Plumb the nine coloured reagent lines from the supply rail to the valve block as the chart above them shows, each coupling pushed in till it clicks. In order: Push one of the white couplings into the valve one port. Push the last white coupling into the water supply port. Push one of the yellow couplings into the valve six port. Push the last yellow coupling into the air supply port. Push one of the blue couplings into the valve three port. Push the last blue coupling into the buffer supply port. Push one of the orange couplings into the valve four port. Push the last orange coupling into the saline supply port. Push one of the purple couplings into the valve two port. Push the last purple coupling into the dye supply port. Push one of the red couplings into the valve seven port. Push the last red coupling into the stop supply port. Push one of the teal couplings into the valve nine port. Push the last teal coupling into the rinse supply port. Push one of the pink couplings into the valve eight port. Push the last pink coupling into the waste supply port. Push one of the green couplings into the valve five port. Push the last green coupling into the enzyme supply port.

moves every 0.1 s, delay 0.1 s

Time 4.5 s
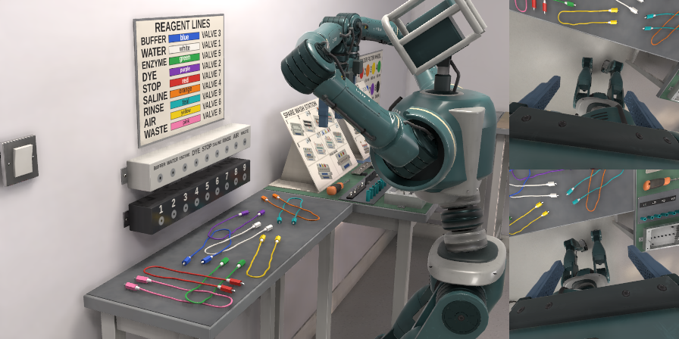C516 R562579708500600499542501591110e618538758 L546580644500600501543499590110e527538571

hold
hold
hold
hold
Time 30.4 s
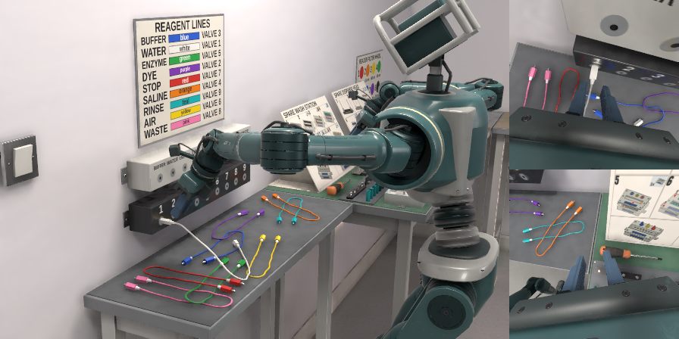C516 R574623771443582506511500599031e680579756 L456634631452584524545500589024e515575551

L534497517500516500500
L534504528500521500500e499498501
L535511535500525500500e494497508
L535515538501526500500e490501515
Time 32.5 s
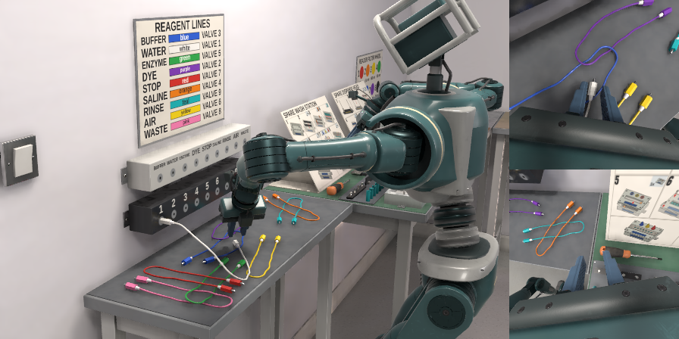C516 R574623771443582506511500599031e680579756 L490661662484584552595500530024e507583565

L499513500
L500508500
hold
hold
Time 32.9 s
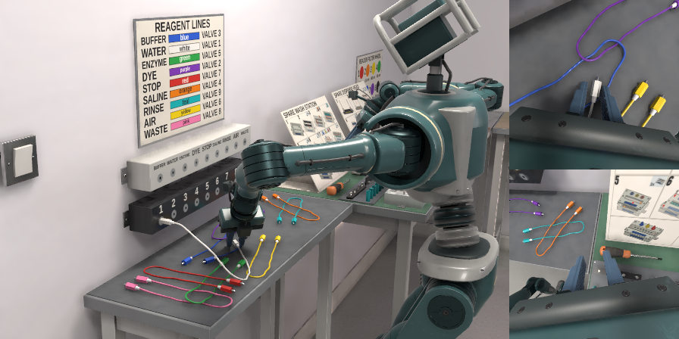C516 R574623771443582506511500599031e680579756 L489666662484584552595500530024e506586566

hold
L500502500499500500476
hold
hold
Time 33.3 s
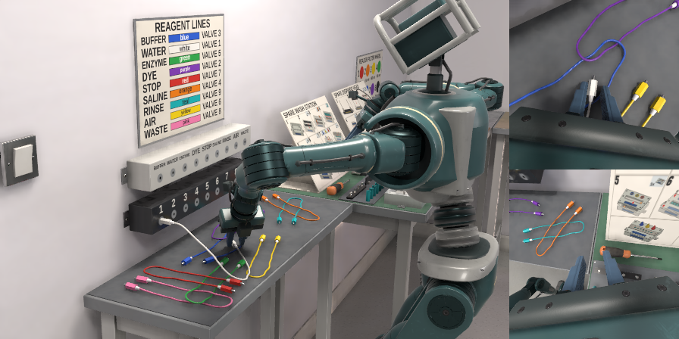C516 R574623771443582506511500599031e680579756 L489666662484584552595499530020e506586566

hold
hold
hold
L496498498500499501500
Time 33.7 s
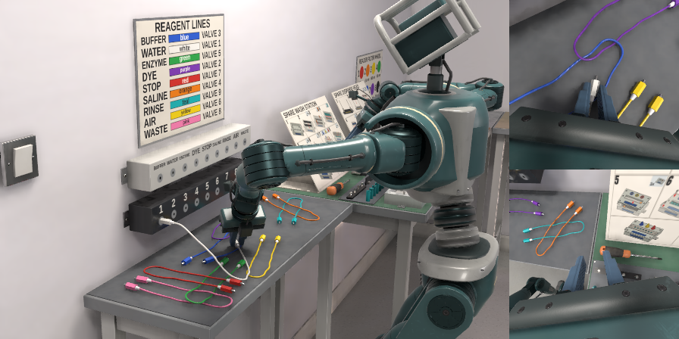C516 R574623771443582506511500599031e680579756 L490666663485584552595499530014e506586566

L496493498
L498482500500499501500e502488498
L500472500500498500500
L499462498500496500500
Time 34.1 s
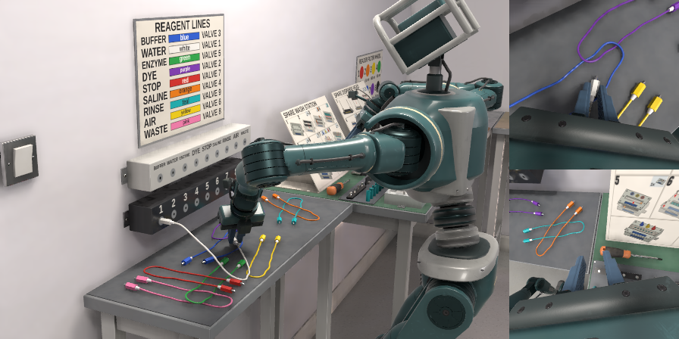C516 R574623771443582506511500599031e680579756 L489662662483584552595500531014e507584565

L497455497500494500500
L495450495500493500500
L493448493501492500500e509479488
L491447491501490500500
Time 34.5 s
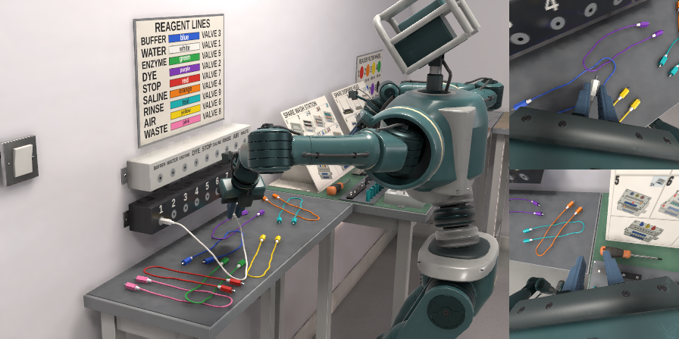C516 R574623771443582506511500599031e680579756 L488643660478584550592500539014e509576560

L491447490500489500500
L490448489500489500500
L488449488501488500500
L485450486501485500500e508482496
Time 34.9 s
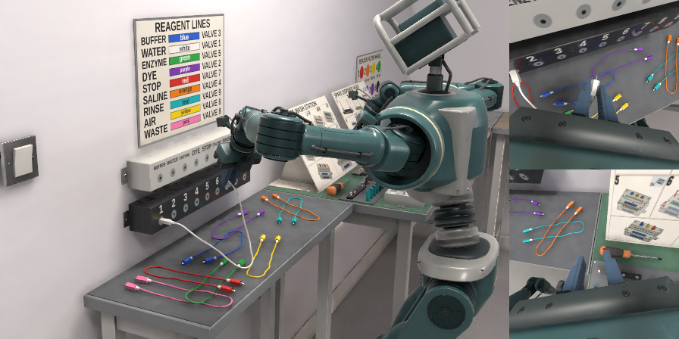C516 R574623771443582506511500599031e680579756 L483619656470583547585500553014e513568555

L483453484500482501500e508479498
L481462481500480501500
L479474479500478501500
L477492480500479501500
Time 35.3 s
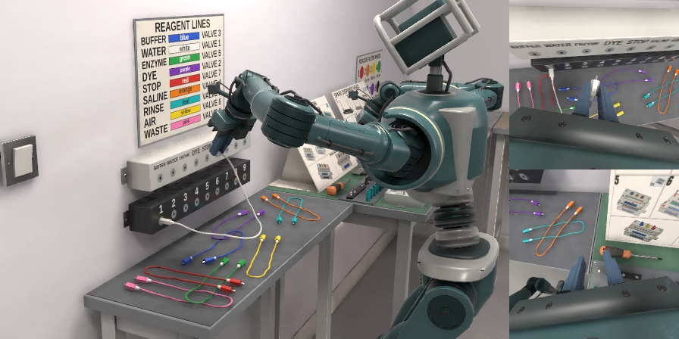C516 R574623771443582506511500599031e680579756 L476599648458582538567500574014e517561554

L479508484500482501500
L481523490500487500500
L483530497500492500500
L485530502
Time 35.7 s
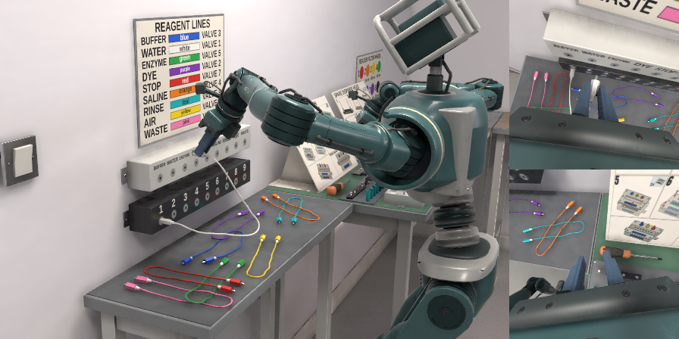C516 R574623771443582506511500599031e680579756 L467601641448582525545501589014e516561555

L488525504500499501500e495505505
L492517504e496502505
L495509503e497502504
L497504501e499501502
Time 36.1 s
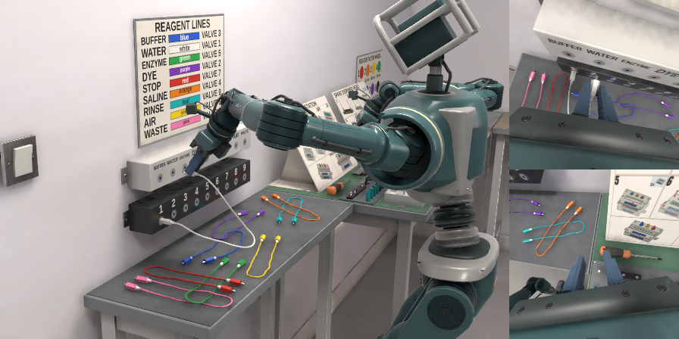C516 R574623771443582506511500599031e680579756 L461612643447581523542501591014e514564557

hold
hold
hold
hold
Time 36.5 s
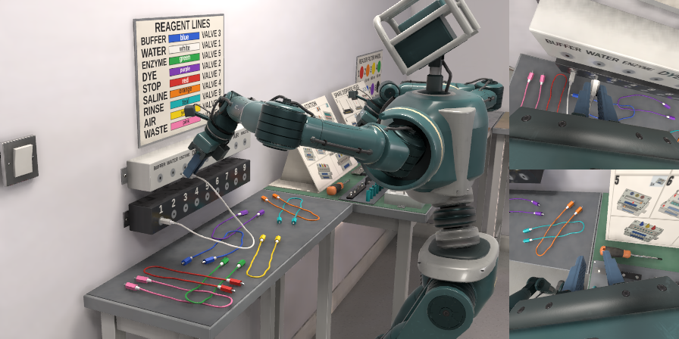C516 R574623771443582506511500599031e680580756 L461613643447581523542501591014e513564558

L496500502500500499500
L493500503500501499500
L491500505
L490499505
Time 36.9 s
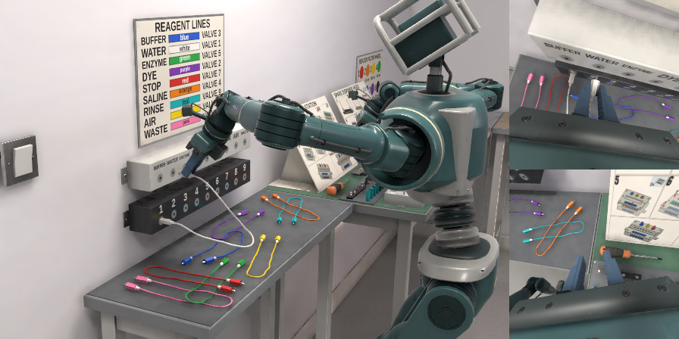C516 R574623771443582506511500599031e680580756 L459613644448582524542501591014e513564559

L490500504
L492500504
L492500504
L491500504
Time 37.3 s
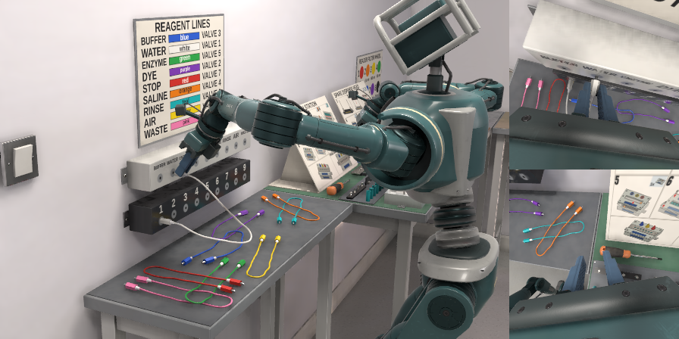C516 R574623771443582506511500599031e680580756 L455613645448582524542501591014e511564562

L490500505
L489500505
hold
L493500503
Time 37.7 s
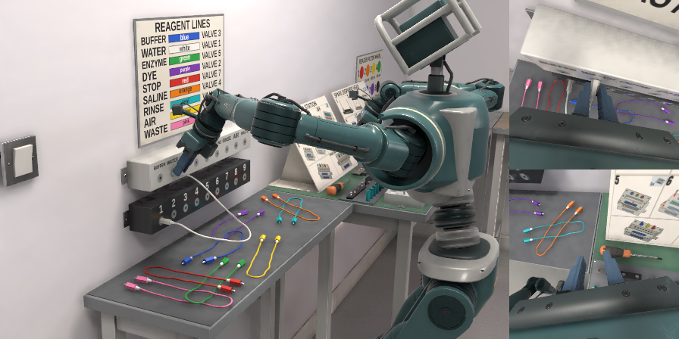C516 R574623770442582506511500599031e680580756 L454613646449583523542501591014e511564563

hold
hold
L497500501
L501500499
L502500499
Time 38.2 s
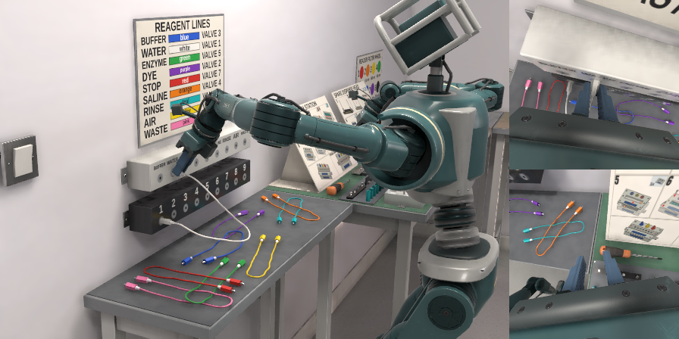C516 R574623771443582506511500599031e680580756 L454613646449583524543501590014e511564563

hold
hold
hold
L502500499500500499517
hold
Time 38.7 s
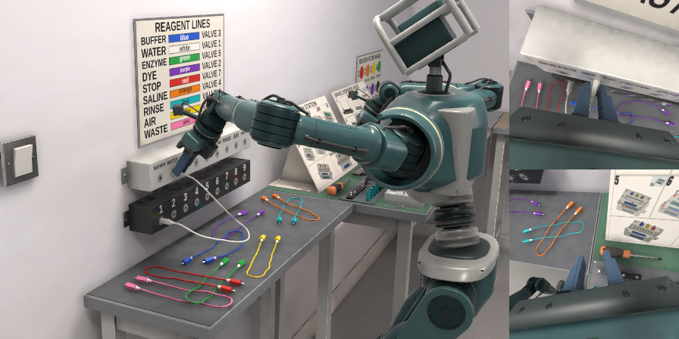C516 R574623771443582506511500599031e680580756 L454613646448582524543501590014e511565562

hold
hold
hold
hold
L501498500
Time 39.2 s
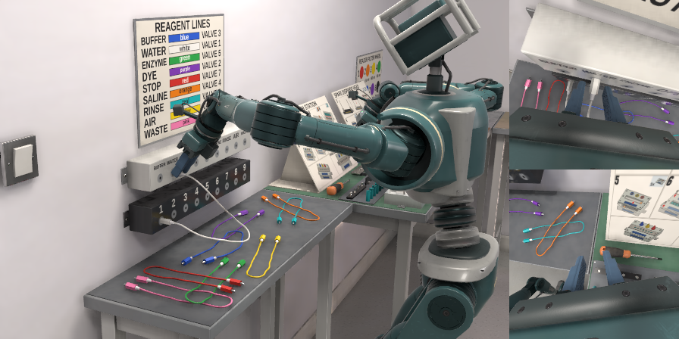C516 R574623771443582506511500599031e680580756 L454613646448582524543500590031e511565562

L502496499
L506492497
L512488494e506493492
L519487493499502500500
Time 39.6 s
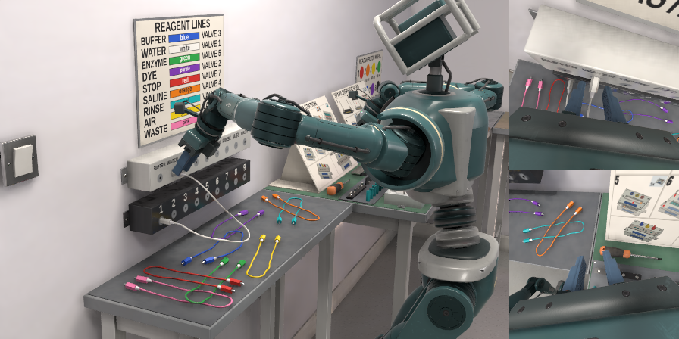C516 R574623771443582506511500599031e680580756 L456611645448582524543500590031e512564561

L524489494499504499500
L528496498498508498500
L531506504497513497500
L532516512496518496500
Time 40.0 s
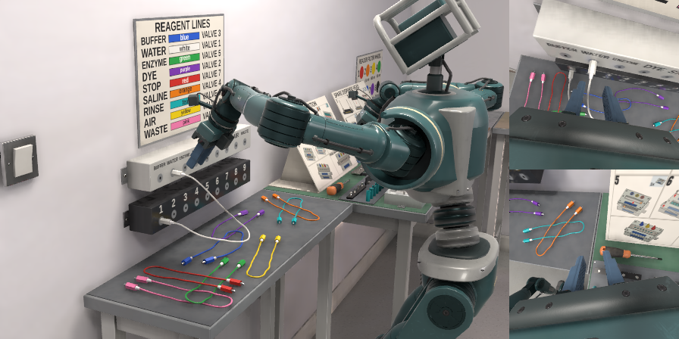C516 R574623771443582506511500599031e680579756 L466607643451583526549501587031e515563556

L531525519496523496500
L530530522496526496500e494505507
L530532523497527496500e493506509
L531532524499528497500e492509510
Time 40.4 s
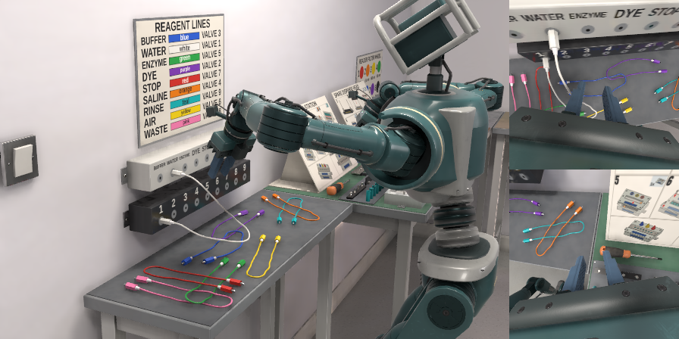C516 R574623771443582506511500599031e680579756 L480617650466588534575503566031e514565557

L531532523500528498500
L530531523502528499500
L530532523504527499500
L529532522504526500500
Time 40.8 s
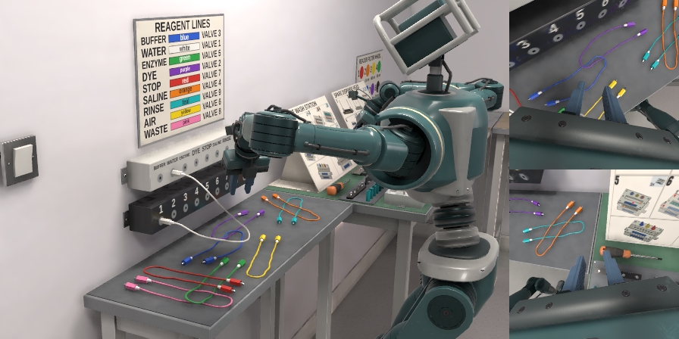C516 R574623771443582506511500599031e680579756 L494631661487589545596500528031e510570562

L527533521505524501500
L523532517505520501500e493516513
L516529512504515500500e494513513
L510523507502509500500e496512509
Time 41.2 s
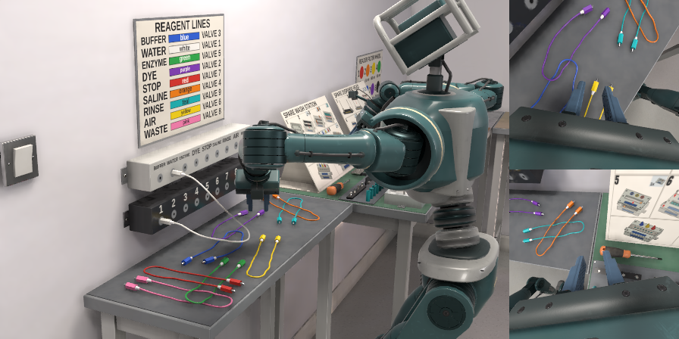C516 R574623771443582506511500599031e680580756 L506646670505585552600499492031e506578568

L505517503501504500500
L501511501
L500504500
hold
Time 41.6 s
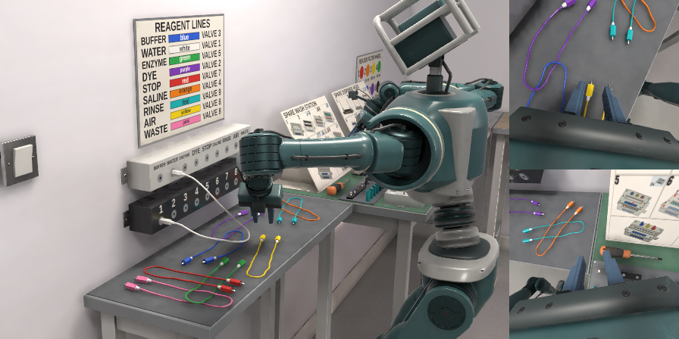C516 R574623771443582506511500599031e680580756 L508654672510584553599499483031e504582571

hold
hold
L499504500
L499510500501500501500
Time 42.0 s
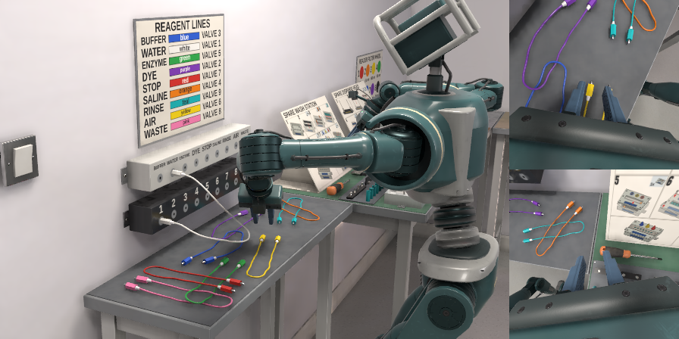C516 R574623771443582506511500599031e680580756 L509654672510584553599499483031e504582571

L498517501501501501500
L498521501
L498520500
L499517500
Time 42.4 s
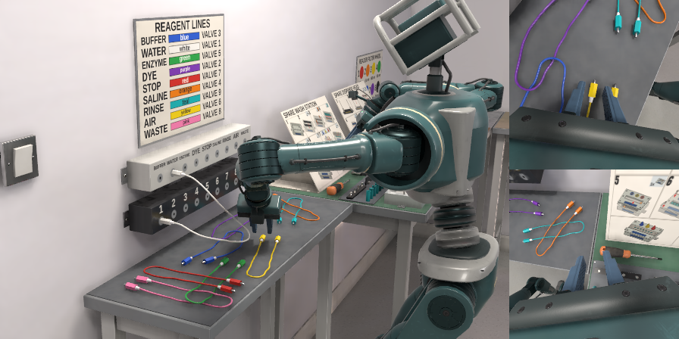C516 R574623771443582506511500599031e680580756 L508662672510584554598500482031e504586572

L500512500
L500507500
L500503500
hold
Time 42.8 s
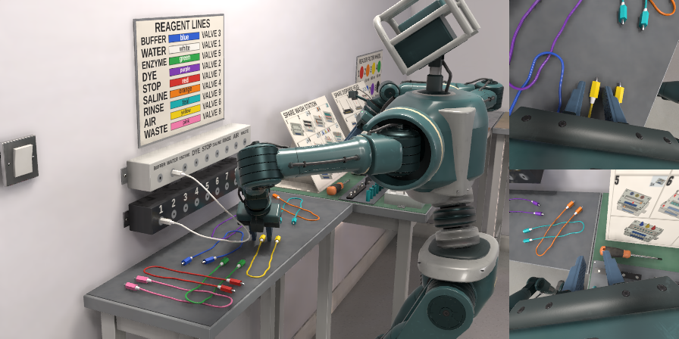C516 R574623771443582506511500599031e680580756 L508667672510584554598500483031e504589573

hold
L500500500500501500469
hold
hold
hold
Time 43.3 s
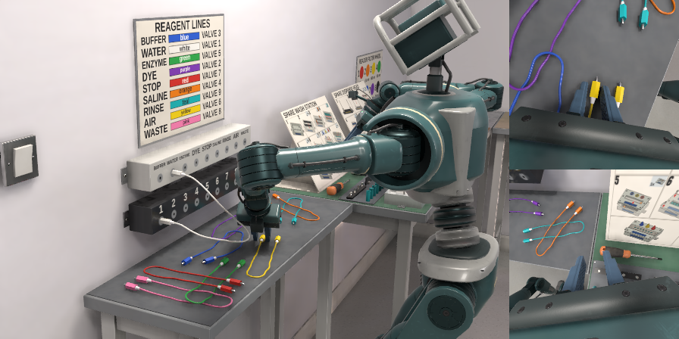C516 R574623771443582506511500599031e680580756 L508667672510584554598500482018e504589573

hold
hold
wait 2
L500496500
L500491500500499500500e500492498
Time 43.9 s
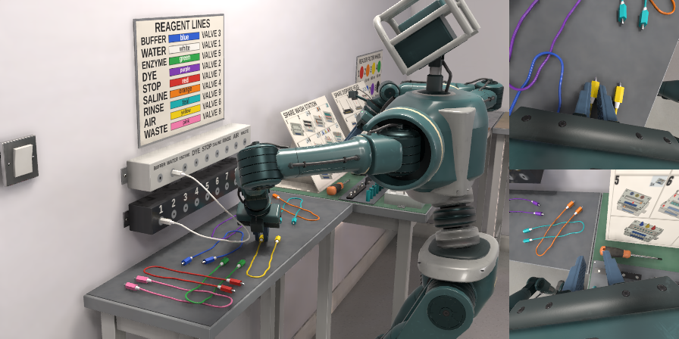C516 R574623771443582506511500599031e680580756 L508667672510584554598500482012e504589573

L501482500500497500500e500486498
L503474500500495500500e501486494
L507466499500491500500e503483492
L512460498500487500500
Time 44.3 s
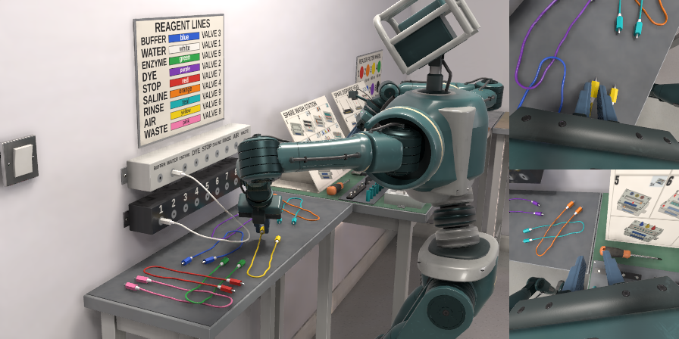C516 R574623771443582506511500599031e680579756 L508659672507584554599500486012e504584572

L516459499500481500500
L517462500500477499500
L513468502500474499500
L508473505500473499500
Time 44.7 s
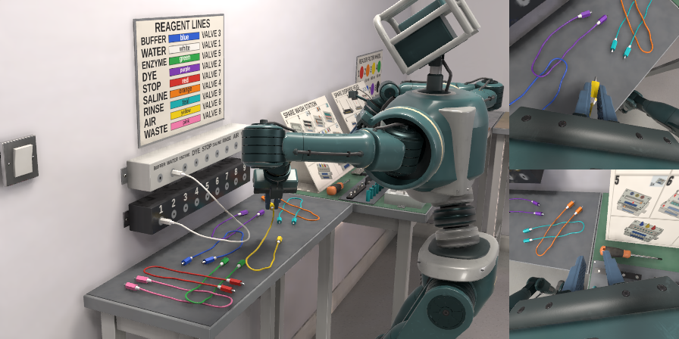C516 R574623771443582506511500599031e680579756 L514641672492583554599501514012e505577569

L501480509500472499500
L493487512500472500500e494489534
L485495516500472500500e495492539
L478501519500472500500e496496541
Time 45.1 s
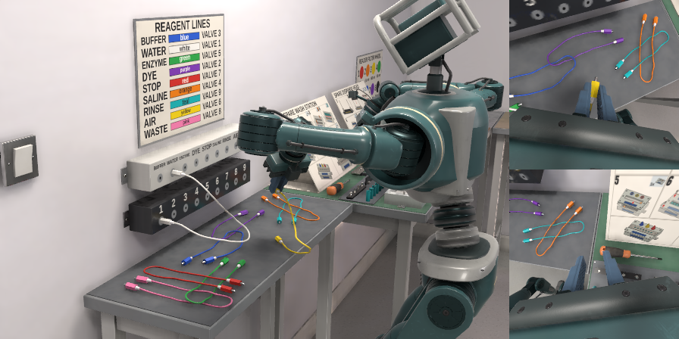C516 R574623771443582506511500599031e680579756 L515632675470583546584501554012e503572581

L472507521500473500500
L467511522500476500500
L465514522501481501500
L465514520501487501500
